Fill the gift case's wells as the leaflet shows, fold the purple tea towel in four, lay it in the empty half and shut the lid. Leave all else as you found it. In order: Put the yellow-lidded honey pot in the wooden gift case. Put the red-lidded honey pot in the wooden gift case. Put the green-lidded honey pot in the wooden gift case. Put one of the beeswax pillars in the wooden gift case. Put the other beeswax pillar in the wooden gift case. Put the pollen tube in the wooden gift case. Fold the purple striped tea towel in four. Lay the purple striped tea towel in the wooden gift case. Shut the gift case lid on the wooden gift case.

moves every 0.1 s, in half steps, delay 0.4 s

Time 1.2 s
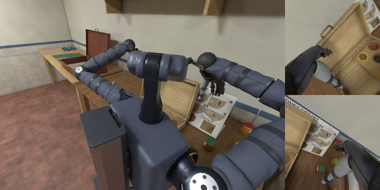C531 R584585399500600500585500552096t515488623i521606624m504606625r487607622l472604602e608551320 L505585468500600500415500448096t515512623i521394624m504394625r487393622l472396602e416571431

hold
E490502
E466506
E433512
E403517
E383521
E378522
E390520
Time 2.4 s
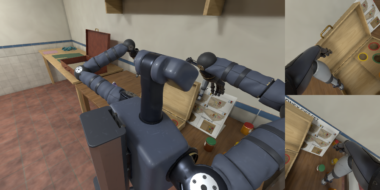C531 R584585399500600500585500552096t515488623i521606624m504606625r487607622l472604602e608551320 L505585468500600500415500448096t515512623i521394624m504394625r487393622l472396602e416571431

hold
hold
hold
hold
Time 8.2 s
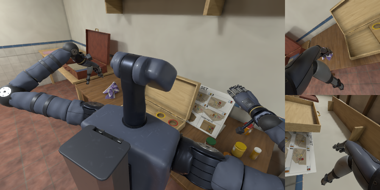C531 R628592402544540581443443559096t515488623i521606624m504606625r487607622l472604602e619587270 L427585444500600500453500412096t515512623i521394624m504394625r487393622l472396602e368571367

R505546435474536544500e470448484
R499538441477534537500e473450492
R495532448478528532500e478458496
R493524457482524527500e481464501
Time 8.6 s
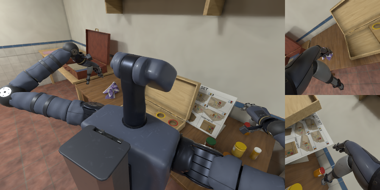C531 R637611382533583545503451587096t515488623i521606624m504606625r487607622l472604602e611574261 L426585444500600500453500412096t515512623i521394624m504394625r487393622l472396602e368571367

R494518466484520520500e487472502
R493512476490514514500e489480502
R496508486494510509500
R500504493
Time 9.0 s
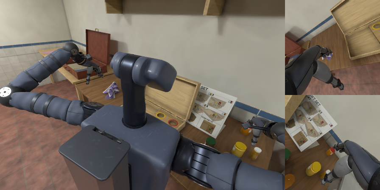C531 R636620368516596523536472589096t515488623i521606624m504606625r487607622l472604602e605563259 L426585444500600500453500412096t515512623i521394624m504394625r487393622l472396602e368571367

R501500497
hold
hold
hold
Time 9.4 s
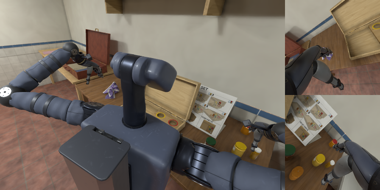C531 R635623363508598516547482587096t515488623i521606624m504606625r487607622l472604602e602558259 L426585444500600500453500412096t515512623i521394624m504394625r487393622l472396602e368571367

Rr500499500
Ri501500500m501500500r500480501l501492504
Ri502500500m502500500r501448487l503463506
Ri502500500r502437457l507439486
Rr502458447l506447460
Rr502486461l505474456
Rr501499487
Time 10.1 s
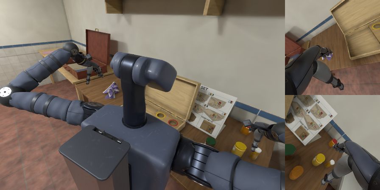C531 R635623363509598515547482587096t515488623i521606624m504606625r487601622l472603603e602558259 L427585444500600500453500412096t515512623i521394624m504394625r487393622l472396602e368571368

Rr500500498
R501502502t500504501i501493501m500496500r500501497l500500495
R504506509498494501500t500512501i501492501m500488500r500501497
R508512516495486503500i500493501m500488500
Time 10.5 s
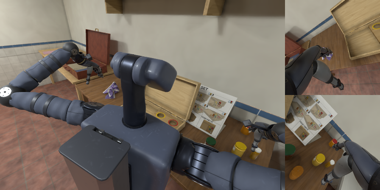C531 R635623363509598515547482587096t515488623i523606624m506606625r490540571l479538571e602558259 L426585444500600500453500412096t515512623i521394624m504394625r487393622l472396602e368571368

R515520526492480503500t500506500i500495500m500495500
R519526533491474501500t500503500i500497500m500499500
R521530539489470502500t500510501i500493500m500495500r500500498l500501498
R520530542489468502500t500501500i500499500m500498500r500500499l500500499
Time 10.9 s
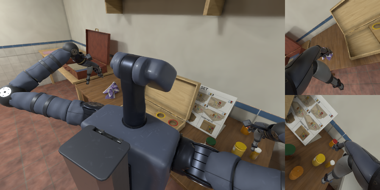C531 R635623364508599515545483588093t515493624i524599625m506601625r490540567l479539561e603559260 L426585444500600500453500412096t515512623i521394624m504394625r487393622l472396602e368571368

R520530542489468502500
R521534539489470502500r500500501
R517546532491474504500
R512552526494480502500
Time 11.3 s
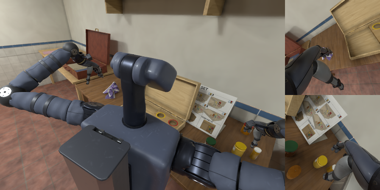C531 R639629371504600509528490596077t515502624i524593625m506594625r490540566l479539560e613570266 L426585444500600500453500412096t515512623i521394624m504394625r487393622l472396602e368571367

R507544514497490499500
R502532503
R499516498499500498500
hold
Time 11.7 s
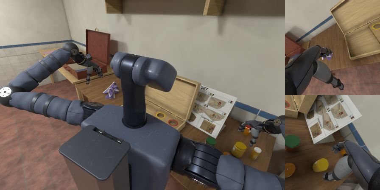C531 R643637379499600502505499600078t515501624i524593626m506593625r490540566l478539559e623596278 L427585444500600500453500412096t515512623i521394624m504394625r487393622l472396602e368571367

hold
R500500500
R500504500t500505500i500496500m500496500
R499518498t500506500m500495500
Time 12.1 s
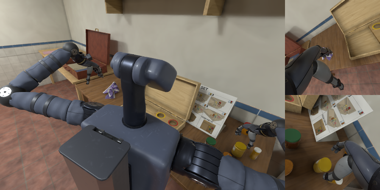C531 R644645380500600500501500600078t515500624i524593626m506593625r490540566l478539559e624602281 L426585444500600500453500412096t515512623i521394624m504394625r487393622l472396602e368571368

R498534497500498500500t500506500i500496500
R498546497i500496500m501496500
R499548498t500504500i500498500m500498500
R500542500t500511500i500495500m500495499r500500498l501501498
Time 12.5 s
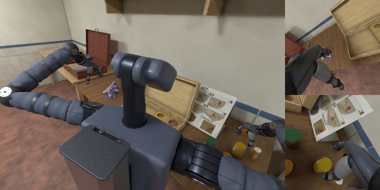C531 R644645380500600500501500600076t515501624i524593626m506593625r490540566l478539559e624602281 L427585444500600500453500412096t515512623i521394624m504394625r487393622l472396602e368571368

R503530501t500502500i500499500m500499500r499500500l501500500
R500516500t500498500i500499500r500500501l500500501
Rt499494500r500500501
Rt500497500
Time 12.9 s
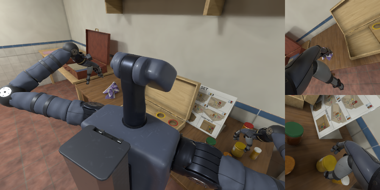C531 R643654380500600500500500600065t515507624i524587625m506587625r490540566l478539559e623604280 L427585444500600500453500412096t515512623i521394624m504394625r487393622l472396602e368571368

R500500500t500505500i500496500m500496500
Rt500512500i500488500m500488500
Rt500507500i500492500m500492500
Rt500507499i500498499m500498499r500500499l501500499
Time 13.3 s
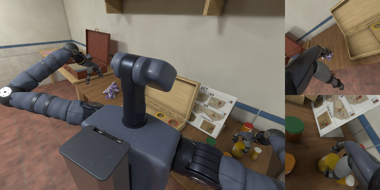C531 R644658380500600500500500600063t515508624i524586626m506586625r490540566l478539560e623605280 L427585444500600500453500412096t515512623i521394624m504394625r487393622l472396602e368571368

Rt501517497i499497499m500495498r500500497l501500497
Rt502529493i499490498m500489496
R500496500t502528493i499487498m500486496r500500497l501500497
R500478500t502531492i499482497m499481495r500500497l501500497
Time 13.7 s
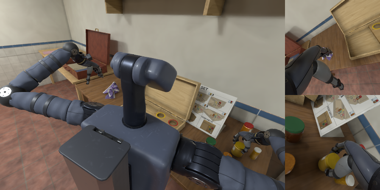C531 R644658380500600500500500600049t515514625i524577626m506579626r490540566l478539560e623605281 L427585444500600500453500412096t515512623i521394624m504394625r487393622l472396602e368571368

R500456500m499480495
R500430500r500500497l500500498
R497410499t501530492i498486498m500484496r500500497l500500498
R483404504t501527493i498488498m500486496
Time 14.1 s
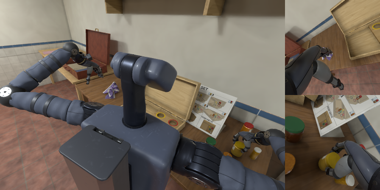C531 R644658380500600500500500600046t516518624i524578625m506580625r490540563l479539557e623605280 L427585444500600500453500412096t515512623i521394624m504394625r487393622l472396602e368571368

R466412510501502502500t501524495i498490499m500487497r500501498l500501498
R437442518t501522495m501488497
R411474525500504500500t500521496i499491498r500501498
R402492529t500520496i499491498m501488497r499501499l500501499
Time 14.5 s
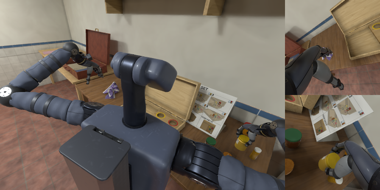C531 R643642380500600500500500600045t516517624i524576625m505578625r490540559l479539553e623602280 L427585444500600500453500412096t515512623i521394624m504394625r487393622l472396602e368571368

R400496530500504500500t500519496m500489497r499501499
R399498529i499492499r499501499
R401500527500502500500t501522496i499491499m500488497r500502499l500501500
R401498527500504500500t501524495i499489498m500487497
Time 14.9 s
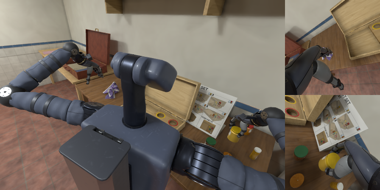C531 R627631384500600500502500600046t515517624i524576625m506578625r490541557l479540552e624602283 L427585444500600500453500412096t515512623i521394624m504394625r487393622l472396602e368571368

R399498529501504502500t501525495m500486497
R399498529501504502500
R400498530
R403498535500502500500
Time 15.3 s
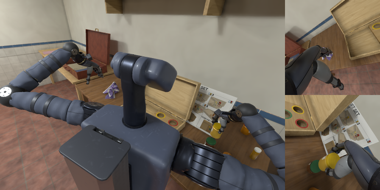C531 R608631390500600500504500600046t515517624i524576625m506579625r490542556l478541551e626611293 L427585444500600500453500412096t515512623i521394624m504394625r487393622l472396602e368571368

R405498541498504501500
R414498555500504500500t501523495i498490498m500487496
R425498569500504500500
R435498579
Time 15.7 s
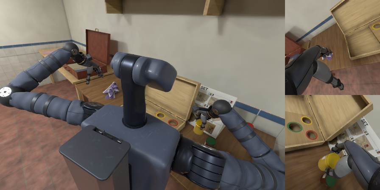C531 R583631397500600501508499600046t515517624i524576625m506578626r490543556l478542551e625620313 L427585444500600500453500412096t515512623i521394624m504394625r487393622l472396602e368571368

R443498584500502500500
R447498586502504499500
R448496587502504499500
R446496589500504500500
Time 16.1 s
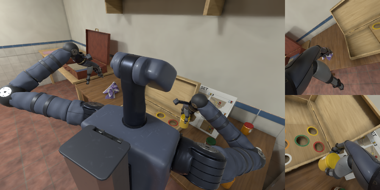C531 R565631411499600500511500599046t515516624i524576625m506578625r490543556l478542551e617625339 L426585444500600500453500412096t515512623i521394624m504394625r487393622l472396602e368571368

R446498589501504502500
R448500587503504501500e452466561
R449500586e457454555
R459512575503502501500e457472543
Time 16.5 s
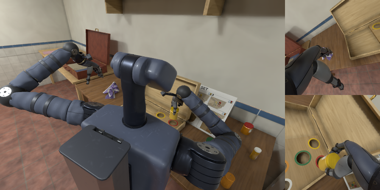C531 R552631430500600499514501599046t515517624i524576625m506578625r490543556l478542551e605623360 L427585444500600500453500412096t515512623i521394624m504394625r487393622l472396602e368571368

R468530557
R483548533501502502500
R496558512
R501550502
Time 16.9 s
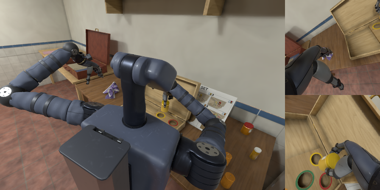C531 R540631449500600500516500599046t515517624i524576625m506578625r490543556l478542551e593616374 L426585444500600500453500412096t515512623i521394624m504394625r487393622l472396602e368571368

R502536499
R502518499
hold
hold
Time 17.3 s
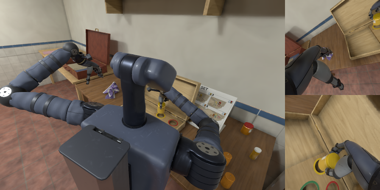C531 R537642456500600500517501599046t515517624i524576625m506578625r490543556l478542551e587619377 L426585444500600500453500412096t515512623i521394624m504394625r487393622l472396602e368571368

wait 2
R502506496
R503514493
R502518496
R501522497
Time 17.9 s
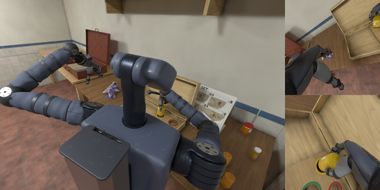C531 R537646456499600500517500599046t515517624i524576625m506578625r490543556l478542551e587622376 L426585444500600500453500412096t515512623i521394624m504394625r487393622l472396602e368571368

R500524500
R500522500
R500520500
R500518500
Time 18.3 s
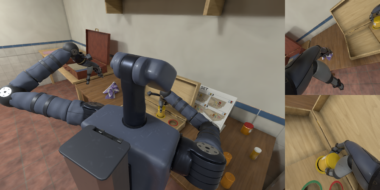C531 R537649455499600500517500599046t515517624i524576625m506578625r490543556l478542551e588624375 L426585444500600500453500412096t515512623i521394624m504394625r487393622l472396602e368571368

hold
R499500498
R499498498
hold
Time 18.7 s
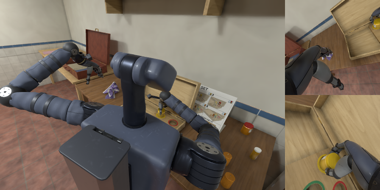C531 R537654455499600500517500599046t515517624i524576625m506578625r490543556l478542551e588626374 L426585444500600500453500412096t515512623i521394624m504394625r487393622l472396602e368571368

R500500500t501518497i499492499m500490498
Rt500506500i500497500m500497500
Rt500499500i500501500m500501500
Rt500498500i500502500m500502500
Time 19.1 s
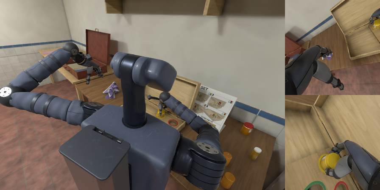C531 R537656455499600500517500599046t515517624i524576625m506578625r490543556l478542551e588627373 L426585444500600500453500412096t515512623i521394624m504394625r487393622l472396602e368571368

Rt500497500i500503500m500503500
Rt500496500i500504500m500504500
Rt500495500i500505500m500504500r500498503l501498502
Rt500497500m500502500r500497504l501497503
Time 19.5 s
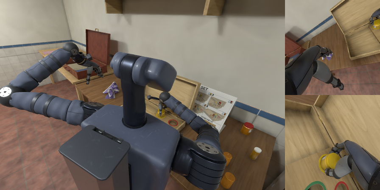C531 R537656455499600500517500599049t515515625i524577625m506580626r490543556l478542551e588627373 L426585444500600500453500412096t515512623i521394624m504394625r487393622l472396602e368571368

Rr500498507l500499504
Rl500499503
Rr500499503
Rr500500502l500500502
R502496499r500500502l501500502
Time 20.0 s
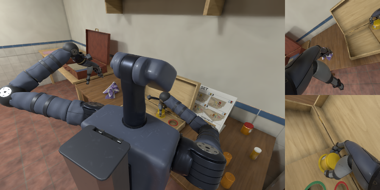C531 R537656455499600500517500599059t515510625i524583625m506584626r490541558l479540553e588627373 L426585444500600500453500412096t515512623i521394624m504394625r487393622l472396602e368571368

R502478499r500500502
R502456499500502500500t500496500i499505500m500504500r500500502l501500502
R506434491t500491500i499510500m500509500l500500502e509464511
R516424477500502500500e521464503
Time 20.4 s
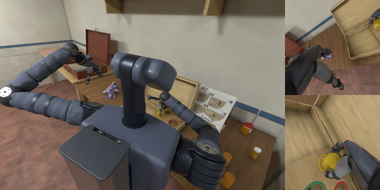C531 R537656455499600500517500599059t515509625i524583625m506584626r490540564l478539556e588627373 L426585444500600500453500412096t515512623i521394624m504394625r487393622l472396602e368571368

R538442453500504500500i500505500e542480480
R560472431500506500500
R570488420500506500500
R570496418499506498500
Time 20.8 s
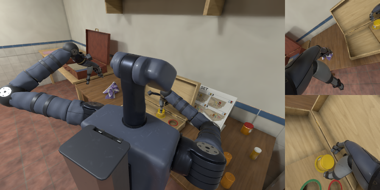C531 R538644454500600500518500598072t515504625i523590625m506590626r490540566l479539559e589623375 L426585444500600500453500412096t515512623i521394624m504394625r487393622l472396602e368571367

R568498419497506499500
R568498419
R568498419498504501500e557496416
R570496418500506500500
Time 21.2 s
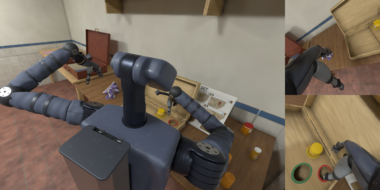C531 R551638439500600501522499597078t515500625i523593625m506593626r490540566l479539559e600621366 L427585444500600500453500412096t515512623i521394624m504394625r487393622l472396602e368571367

R570496418499506498500
R568496419497506499500
R568498419498506501500
R568498419498506501500
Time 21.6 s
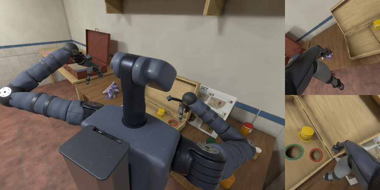C531 R567637421500600501526499596078t515500625i523593625m506593626r490540566l479539559e613623349 L426585444500600500453500412096t515512623i521394624m504394625r487393622l472396602e368571367

R568496419
R570496420499504498500
R577496432499506498500
R588496451498508501500
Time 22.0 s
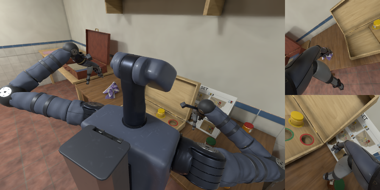C531 R582636402500600501531499595078t515500625i523593625m506593626r490540566l479539559e623620326 L426585444500600500453500412096t515512623i521394624m504394625r487393622l472396602e368571368

R595498487498508501500
R599500519500506500500
R599502537500506500500
R597502546500506500500e506514534
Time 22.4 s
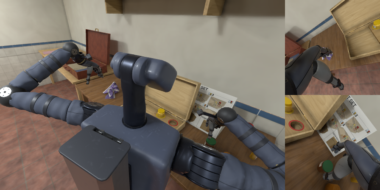C531 R599635386500600500535499594078t515500625i523593625m506593626r490540566l479539559e627610297 L426585444500600500453500412096t515512623i521394624m504394625r487393622l472396602e368571368

R594502548502506499500
R594500548501506497500
R594500548499506498500
R594502548
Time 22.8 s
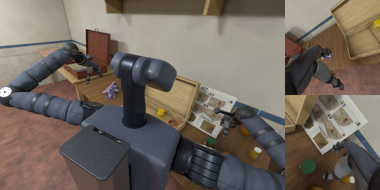C531 R618635390500600500539500592078t515500625i523593625m506593626r490540566l479539559e626605290 L426585444500600500453500412096t515512623i521394624m504394625r487393622l472396602e368571368

R592502549501506497500
R593502549501506497500
R593502549501506497500
R595500550502506499500
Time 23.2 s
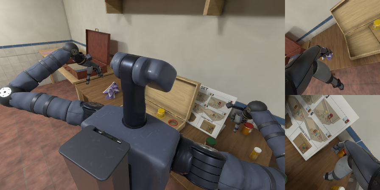C531 R642635401499600500543501590078t515500625i523593625m506593626r490540566l479539559e627610301 L426585444500600500453500412096t515512623i521394624m504394625r487393622l472396602e368571368

R596500551502506499500
R592504549501506497500
R576516543
R558530533499504496500
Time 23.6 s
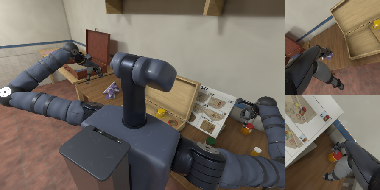C531 R663636412499600500547500589078t515500625i523593625m506593626r490540566l479539559e627612317 L427585444500600500453500412096t515512623i521394624m504394625r487393622l472396602e368571368

R532536520
R510532508
R504518502
hold
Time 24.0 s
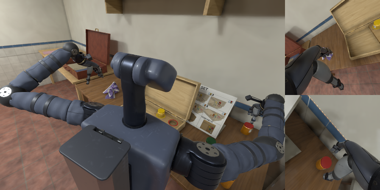C531 R682639422499600500549500587078t515500625i523593625m506593626r490540566l479539559e624607337 L427585444500600500453500412096t515512623i521394624m504394625r487393622l472396602e368571368

hold
hold
hold
hold
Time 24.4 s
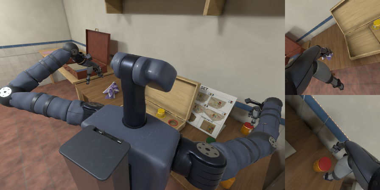C531 R685644423500600500550500586078t515500625i523593625m506593626r490540566l479539559e622607343 L427585444500600500453500412096t515512623i521394624m504394625r487393622l472396602e368571368

R498520501t500504500i500495500m500495500
R498540501499500503500
R498548501t500504500i500495500m500495500
R500548500t500504500i500496500m500497500
R499542498t500501500i501500500m500500499
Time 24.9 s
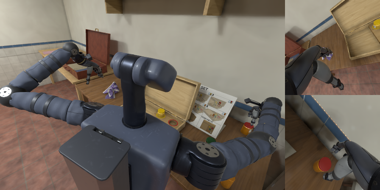C531 R685644423501600500550499586078t515500625i523593625m506593626r490540566l479539559e622607343 L426585444500600500453500412096t515512623i521394624m504394625r487393622l472396602e368571368

R499530498t500506500i500497500m500496499r500500499
R500516500t500502500i500499500m500499500r500500499
Rt500506500i500496500m500497500
Rt500499500i500501500m500501501r500500501
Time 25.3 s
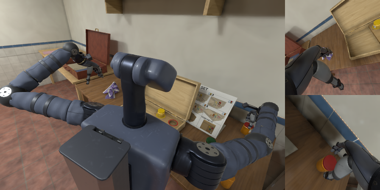C531 R684654424500600500550501586068t515505625i523587625m506587626r490540566l479539559e620610344 L427585444500600500453500412096t515512623i521394624m504394625r487393622l472396602e368571368

R500500500t500502500i500496500m500496500r500500501
Rt500510500i500489500m500489500
R500500500t500504500i500498500m500498500r500500499
Rt501515498i499494499m500494498r500500497l500500498
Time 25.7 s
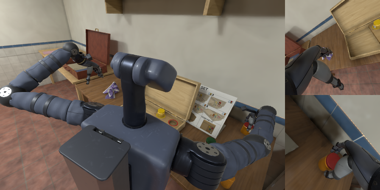C531 R684658423499600500550500586060t515510625i524584625m506585625r490540566l479539559e620612344 L427585444500600500453500412096t515512623i521394624m504394625r487393622l472396602e368571368

Rt502525495i499490498m500489497l501500497
Rt502532492i499485498m500485496r500500497
R500494500t501529492i499486498m500485496r500500497l501501497
R500476500t502532491i498483497m499482495r500500497
